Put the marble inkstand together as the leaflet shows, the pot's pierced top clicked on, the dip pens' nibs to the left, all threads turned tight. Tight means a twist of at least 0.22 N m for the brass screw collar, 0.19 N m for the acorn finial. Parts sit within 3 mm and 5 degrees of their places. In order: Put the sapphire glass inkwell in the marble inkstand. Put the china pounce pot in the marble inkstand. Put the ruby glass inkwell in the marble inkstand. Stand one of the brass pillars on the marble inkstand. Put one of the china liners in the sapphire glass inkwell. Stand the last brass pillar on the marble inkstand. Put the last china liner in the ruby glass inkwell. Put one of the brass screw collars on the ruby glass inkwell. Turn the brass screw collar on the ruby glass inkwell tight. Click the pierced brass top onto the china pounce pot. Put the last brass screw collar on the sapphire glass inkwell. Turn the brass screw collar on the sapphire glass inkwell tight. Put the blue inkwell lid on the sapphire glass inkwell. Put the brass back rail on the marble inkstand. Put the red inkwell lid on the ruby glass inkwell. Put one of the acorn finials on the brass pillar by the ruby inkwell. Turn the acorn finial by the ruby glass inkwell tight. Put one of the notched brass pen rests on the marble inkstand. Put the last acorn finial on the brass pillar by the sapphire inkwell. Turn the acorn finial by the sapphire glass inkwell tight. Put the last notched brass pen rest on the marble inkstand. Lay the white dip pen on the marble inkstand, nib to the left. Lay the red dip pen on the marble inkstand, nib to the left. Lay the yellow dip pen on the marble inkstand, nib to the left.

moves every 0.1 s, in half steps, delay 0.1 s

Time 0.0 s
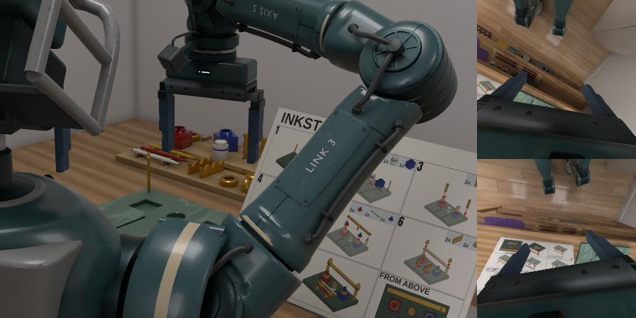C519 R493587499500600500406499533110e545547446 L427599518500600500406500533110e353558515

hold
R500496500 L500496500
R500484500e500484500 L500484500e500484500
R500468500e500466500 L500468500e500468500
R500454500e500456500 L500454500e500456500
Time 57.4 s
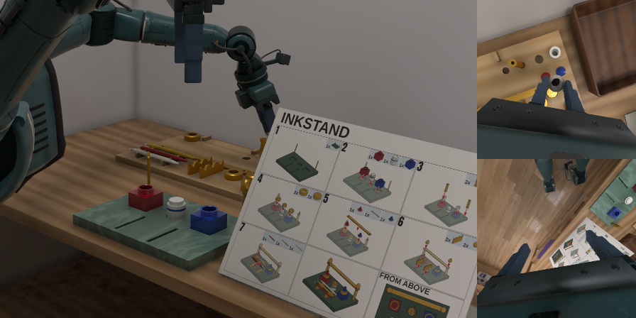C519 R485560502500600501482499598110e465519431 L521628655537593508522499403030e426567648

L442502365498566501500
L442502365498566501500
L442502365498566501500
L442500365498566501500
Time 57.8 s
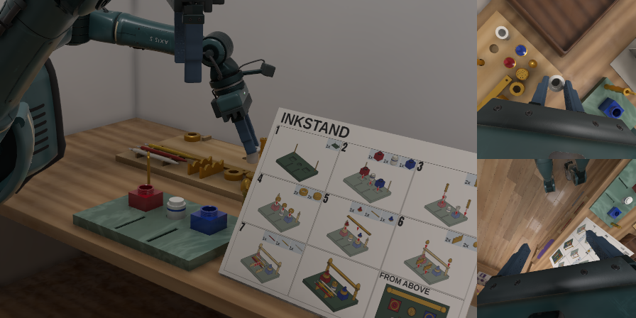C519 R485560502500600501482499598110e465519431 L509628627537593491476500403030e416569651

L440502366498568501500
L442502368498566501500e506494498
L441504371498564501500e518490495
L449510390498554501500
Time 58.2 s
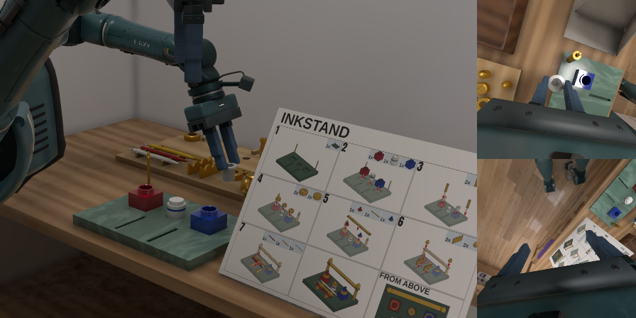C519 R485560502500600501482500598110e465519431 L497628600529593476435500424030e417568651

L459520412498544501500
L476524446498528501500
L488522475498514501500
L496514491
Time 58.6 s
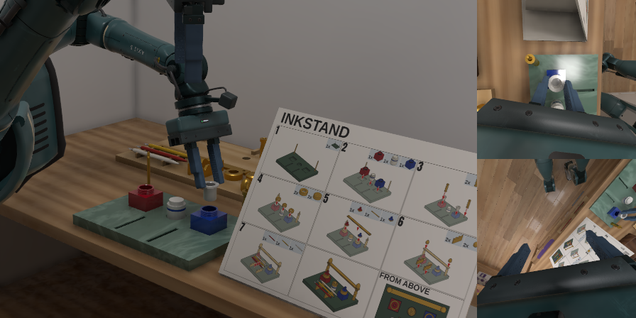C519 R485560502500600501482499598110e465519431 L491632587522593470420499440030e421569650

hold
L500502500
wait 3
L500502500
L502504499
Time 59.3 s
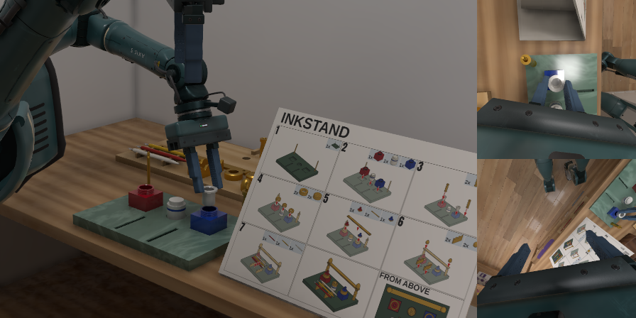C519 R485560502500600501482499598110e465519431 L491633587522593469420499440030e421569650

L503508501
L503510501
L500510500
L500510500
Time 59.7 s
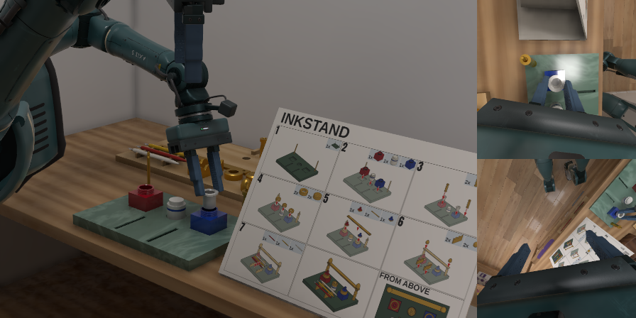C519 R485560502500600501482499598110e465519431 L492635587522593469420499440030e422570650

L500512500
L500512500
L500512500
L500510500
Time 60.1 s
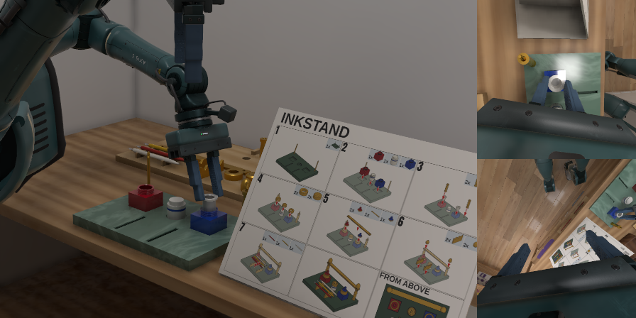C519 R485560502500600501482499598110e465519431 L491638587522593469420499440030e422570650

L500510500
L500512500
L500512500
L500512500
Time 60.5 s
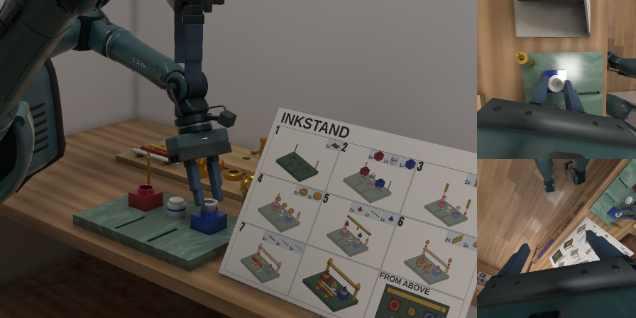C519 R485560502500600501482499598110e465519431 L492640587522593469420499440030e422571650

L500510500
L500510500
L500506500
hold
hold
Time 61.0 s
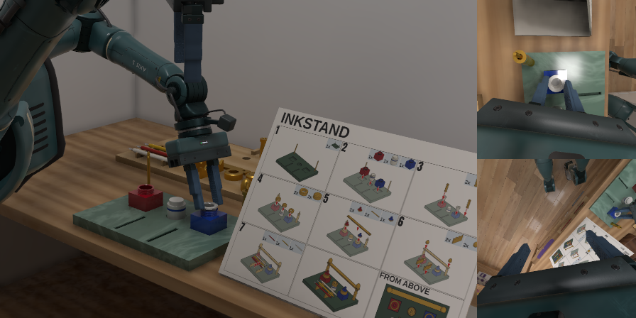C519 R485560502500600501482499598110e465519431 L491641587522593469420499440030e423572650

L500500500
hold
hold
hold
L502500499500500500515
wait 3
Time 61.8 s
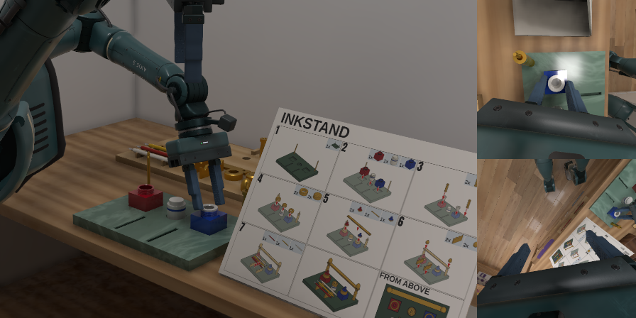C519 R485560502500600501482499598110e465519431 L492641587522593469420499440045e423572650

hold
L499496503
L502488511500498500500
L508476526502492499500
L516474552501484497487
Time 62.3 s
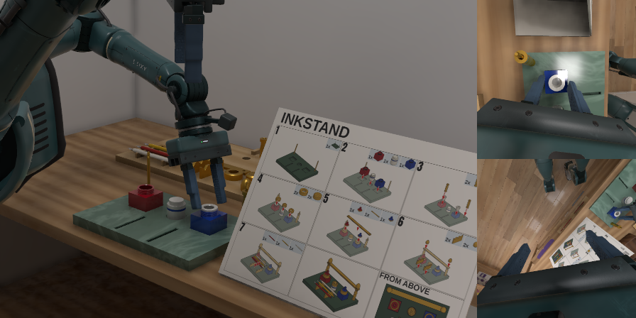C519 R485560502500600501482499598110e465519431 L492640588522593470420499439045e421571650

L526480584498474497500
L533488608497468495500
L537494622498464494500
L538498627498462494500
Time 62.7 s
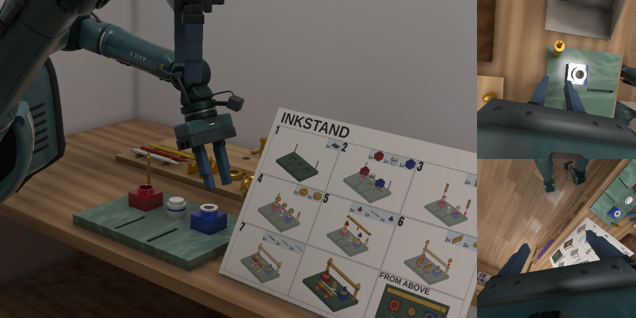C519 R485560502500600501482499598110e465519431 L497636607530591473433500426032e412572652

L538500631498460494500
L538500631498460494500e487496499
L539500631498460494500
L540498630498462494500
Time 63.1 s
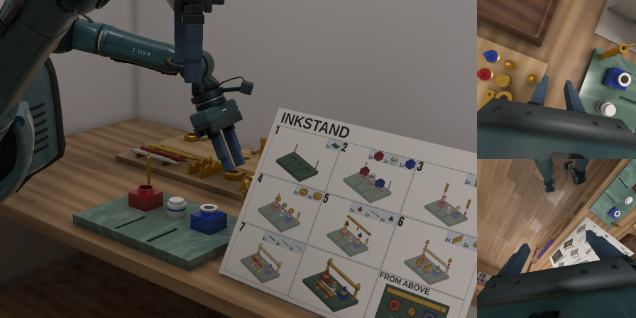C519 R485560502500600501482499598110e465519431 L505635634541590482457501410032e409572652

L537500629498462494500
L537500629498462494500
L537500629498460494500
L538500627500462493500
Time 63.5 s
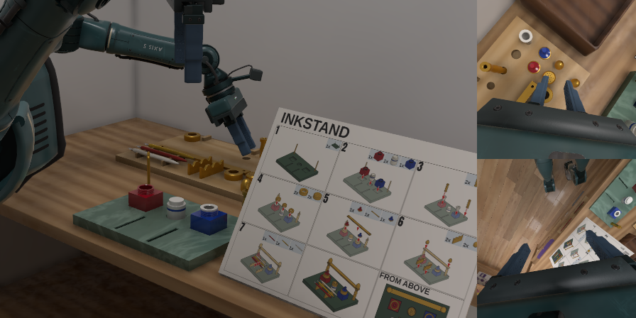C519 R485560502500600501482499598110e465519431 L513635661548587491483500401032e415573652

L534498617500464493500
L529500599499470496500
L521500570499480496500
L514500541501488497500
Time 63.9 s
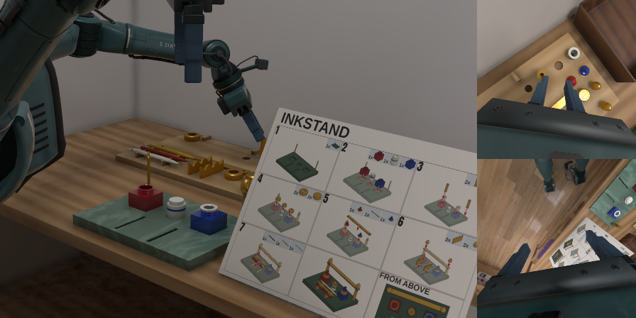C519 R485560502500600501482499598110e465519431 L519635684552585502507498400032e425575649

L507500517502494499500
hold
hold
hold
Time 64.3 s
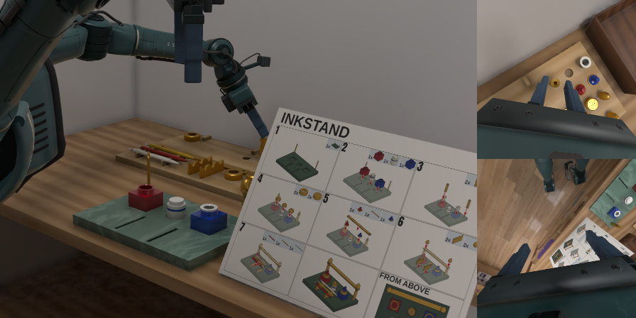C519 R485560502500600501482499598110e465519431 L520635687553585504511499401032e426576649

hold
L498510501
L498522501
L500534500
L503538501
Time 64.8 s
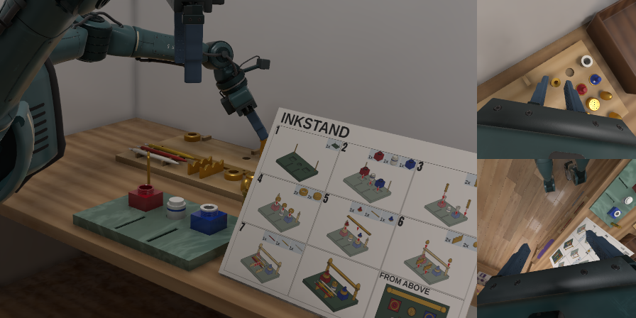C519 R485560502500600501482499598110e465519431 L520638687553585504511499401032e427577648

L500532500500498500500
L500520500
hold
hold
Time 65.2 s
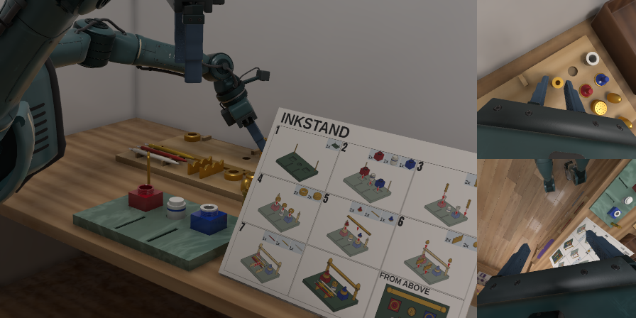C519 R485560502500600501482499598110e465519431 L520644687553585505512499401032e428579648

hold
L500500500500500500468
hold
hold
hold
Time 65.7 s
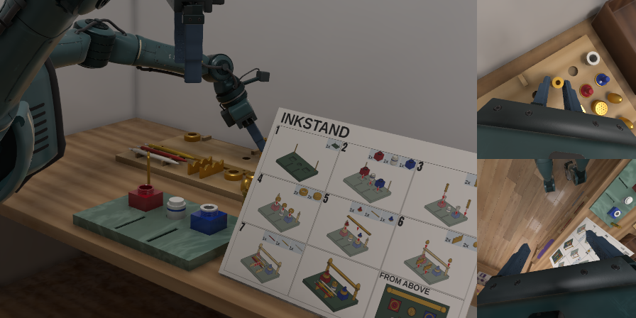C519 R485560502500600501482499598110e465519431 L520644687553585505512499401019e428579648

hold
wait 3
L500494500
L500486500500502500500
L500464500e495478503
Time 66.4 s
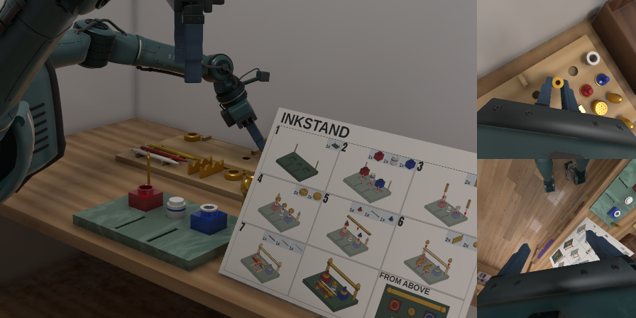C519 R485560502500600501482499598110e465519431 L520643687553585505511499401018e428579648

L502440499
L499412498
L494398495500504500500
L476402480500512500500
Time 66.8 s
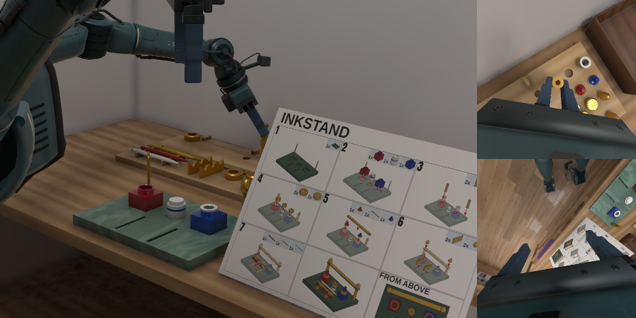C519 R485560502500600501482499598110e465519431 L520626687553585504510499400018e424572649

L459424458500522500500
L432454435500534500500
L412478417500544500500
L400494406497550499500
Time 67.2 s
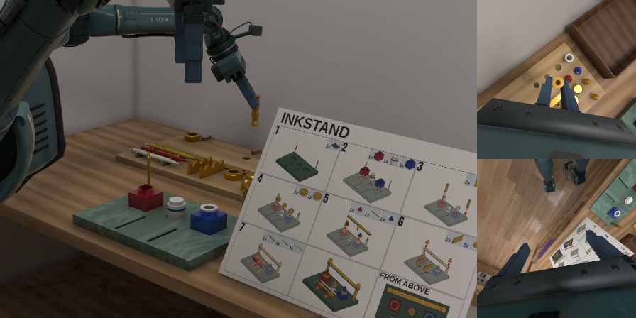C519 R485560502500600501482499598110e465519431 L509615677553585496492500400018e407571653

L396500401497552499500
L396502401498552501500
L395500400498554501500
L394500401498554501500
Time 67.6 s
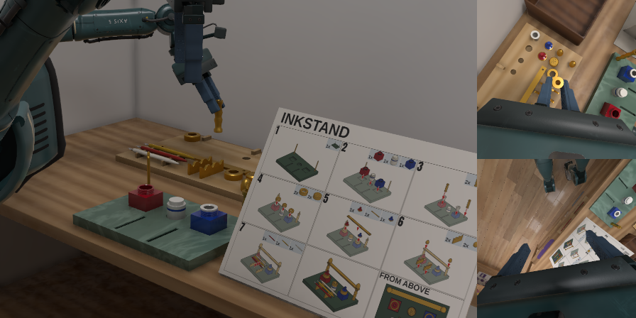C519 R485560502500600501482499598110e465519431 L488615657548585478457500410018e387576652

L393500403497552499500e425534479
L398502407498550501500
L408500415498546501500
L430502436498534501500
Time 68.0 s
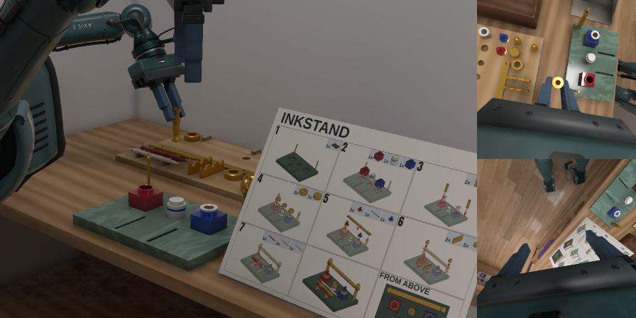C519 R485560502500600501482499598110e465519431 L467615638537585462428501430018e372582647

L456500460498522501500
L478502481498512501500
L493500493
hold
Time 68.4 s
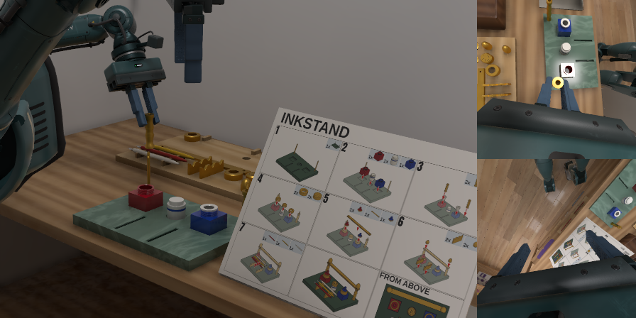C519 R485560502500600501482499598110e465519431 L459615631532585457419500441018e368583645

hold
hold
L500502500
L500504500498500501500
L500506500
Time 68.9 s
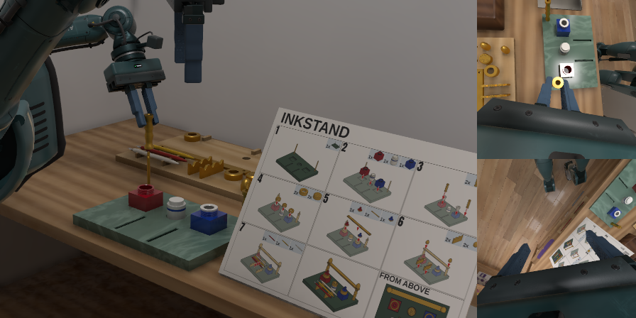C519 R485560502500600501482499598110e465519431 L459616630531584456419499441018e368583645

L500508500
L500510500
L500512500
L500512500
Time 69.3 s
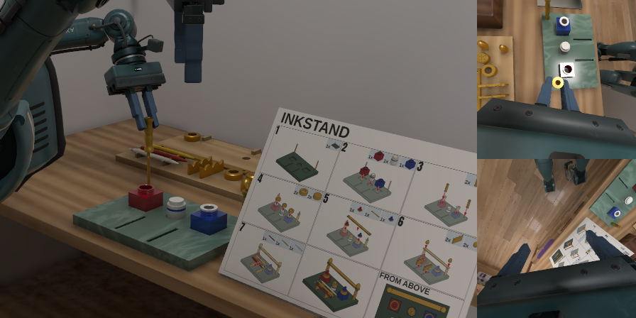C519 R485560502500600501482499598110e465519431 L459618630531584456419499441018e368583645

L498510501
L500508500
L500508500
L500506500
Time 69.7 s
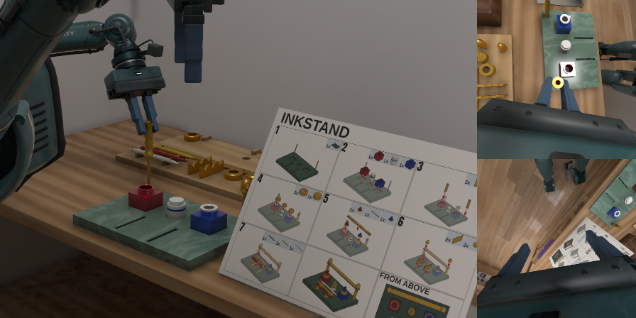C519 R485560502500600501482499598110e465519431 L459620630531584456419499441018e368583645

hold
hold
hold
L499510498
L499524498
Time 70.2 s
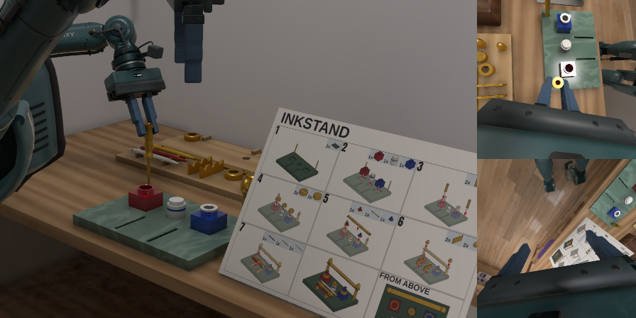C519 R485560502500600501482499598110e465519431 L459621630531584456419499441018e368583645

L499540498
L500550500501498502500e497502499
L498556501e499508498
L500554500
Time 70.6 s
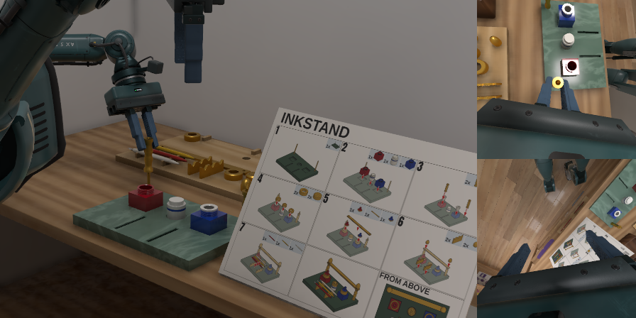C519 R485560502500600501482499598110e465519431 L459631630531585457420499440018e367584645

L500546500
L499538498
L500524500
L500512500
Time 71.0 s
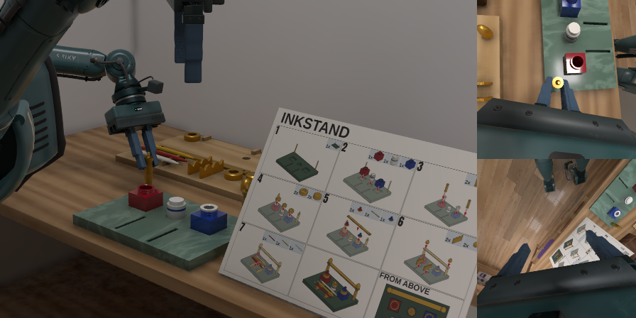C519 R485560502500600501482500598110e465519431 L459639630531585457420499440018e368583645

L500506500
hold
hold
L500502500500500500514
hold
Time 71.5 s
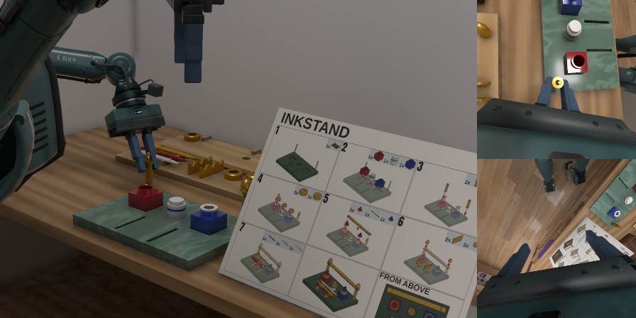C519 R485560502500600501482499598110e465519431 L459640630531585457420499440018e368583645

hold
hold
L500496500
L500492500
